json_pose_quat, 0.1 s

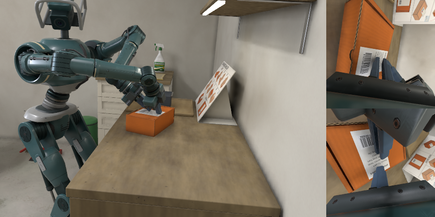R 571 -33 90, 0 58 -82, 0 82 58, 0. L 520 -20 97, 74 26 -61, 64 1 77, 9. Base. Camera 1063 -1116 449, -38 88 -28, 91 41 5
{"right": {"position": [0.571, -0.033, 0.090], "rotation": [0.001, 0.001, -0.953, -0.303], "gripper": 0.000}, "left": {"position": [0.520, -0.020, 0.097], "rotation": [0.215, 0.592, 0.676, 0.383], "gripper": 0.009}, "base": [0.000, 0.000, 0.000]}

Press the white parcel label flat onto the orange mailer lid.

{"right": {"position": [0.571, -0.033, 0.085], "rotation": [0.003, 0.000, -0.954, -0.301]}, "left": {"position": [0.503, -0.020, 0.091], "rotation": [0.216, 0.592, 0.676, 0.382]}}
